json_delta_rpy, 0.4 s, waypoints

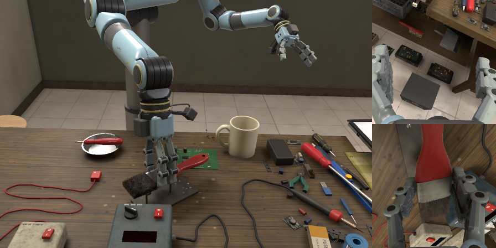R 671 -471 69, 25 -17 -95, 96 -9 27, 49. L 590 255 142, 75 -44 -50, -40 -90 19, 104. Camera 1140 -874 567, -60 62 -50, 71 71 3

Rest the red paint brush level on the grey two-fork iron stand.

{"right": {"position": {"x": -0.5, "y": -0.8, "z": -6.5}, "rotation": {"roll": 0.0, "pitch": -0.1, "yaw": 0.0}, "grip": 0.39}, "left": {"position": {"x": -0.6, "y": 0.0, "z": 1.0}}}
